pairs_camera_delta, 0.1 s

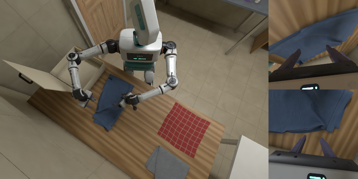R -371 122 1068, 5 35 93, -40 86 -30, 64. L -143 88 1082, -56 4 83, -59 68 -43, 116. Base. Camera 1119, -1 -33 -94

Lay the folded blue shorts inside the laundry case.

R: position x=+5 y=-18 z=+6 rotation rx=-0.2 ry=+0.8 rz=-1.8 grip=+4 | L: position x=+2 y=+0 z=-3 rotation rx=-4.0 ry=+1.5 rz=+6.7 | base forward=+0 left=+0 turn_left=+0.0
